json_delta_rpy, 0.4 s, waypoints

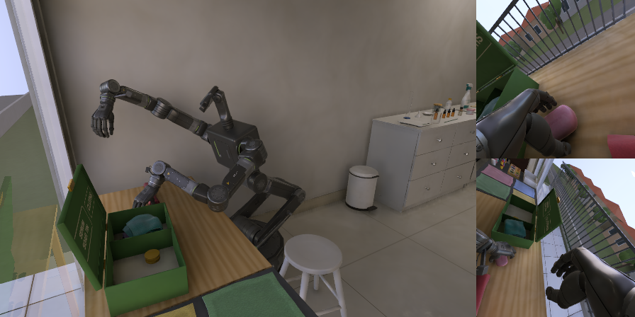R 694 -134 1074, 0 0 -100, 68 74 0, 28, tips 15 26 124, 21 68 126, 4 68 125, -13 69 122, -28 71 109. L 639 62 721, 0 0 -100, -99 -16 0, 78, tips 15 0 124, 21 -93 125, 4 -93 125, -13 -93 122, -28 -95 107. Base. Camera 978 1249 1419, -56 -75 -35, -80 60 -1

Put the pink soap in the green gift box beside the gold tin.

{"right": {"position": {"x": 0.3, "y": -0.3, "z": -0.3}, "rotation": {"roll": 0.0, "pitch": 0.3, "yaw": 0.0}, "thumb": {"thumb_x": 0.1, "thumb_y": -0.2, "thumb_z": 0.0}, "index": {"index_x": 0.0, "index_y": -1.0, "index_z": 0.0}, "middle": {"middle_x": 0.0, "middle_y": 0.1, "middle_z": 0.0}, "ring": {"ring_x": 0.0, "ring_y": -0.5, "ring_z": 0.0}, "little": {"little_x": 0.1, "little_y": 0.2, "little_z": 0.0}}, "left": {"position": {"x": -0.7, "y": -0.4, "z": -2.7}, "grip": 0.72, "thumb": {"thumb_x": 0.0, "thumb_y": -5.0, "thumb_z": 0.0}, "index": {"index_x": 0.0, "index_y": 6.0, "index_z": 0.0}, "middle": {"middle_x": 0.0, "middle_y": 5.0, "middle_z": 0.0}, "ring": {"ring_x": 0.0, "ring_y": 4.0, "ring_z": 0.0}, "little": {"little_x": 0.0, "little_y": 6.0, "little_z": 2.0}}, "base": {"forward": -0.4, "left": 0.0, "turn_left": 0.0}}
